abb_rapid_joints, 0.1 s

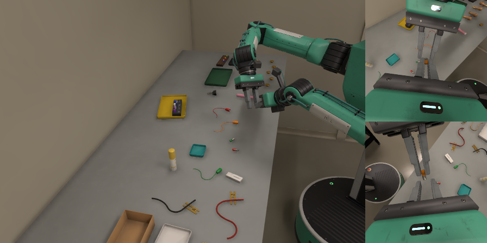R joints 119 77 -110 119 116 -60 133, 518 -298 184, 26 56 -79, 96 -17 20, 26. L joints 87 5 -79 91 94 -49 157, 520 -262 203, -2 -79 -61, -96 18 -20, 9. Torso joints 537. Camera 1309 458 832, -43 -71 -55, -83 55 -7
T_ROB_R: MoveAbsJ [118.7,77.3,-110.1,118.7,115.9,-59.8,132.9], vmax, fine, tool0;
T_ROB_R: g_MoveTo 26.1;
T_ROB_L: MoveAbsJ [87.5,5.1,-78.9,91.0,93.8,-48.5,157.4], vmax, fine, tool0;
T_ROB_L: g_MoveTo 9.3;
Set_torso [536.9];

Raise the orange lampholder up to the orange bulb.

T_ROB_R: MoveAbsJ [117.7,78.6,-110.4,118.0,113.9,-62.9,126.9], vmax, fine, tool0;
T_ROB_L: MoveAbsJ [88.0,6.8,-78.0,92.6,94.6,-49.4,158.0], vmax, fine, tool0;
T_ROB_L: g_MoveTo 0.3;
